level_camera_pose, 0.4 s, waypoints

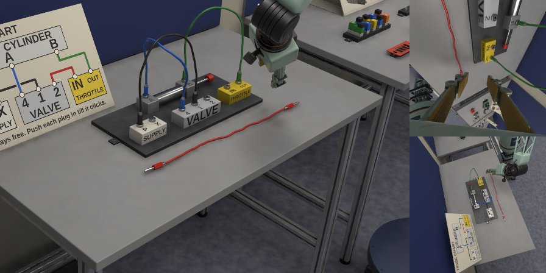R 255 829 1725, 12 72 68, -50 -55 67, 61. Camera 977, 4 52 85, 100 -8 0
R564707681512572568450445567061

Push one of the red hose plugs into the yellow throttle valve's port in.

R575713689544574551435487575061
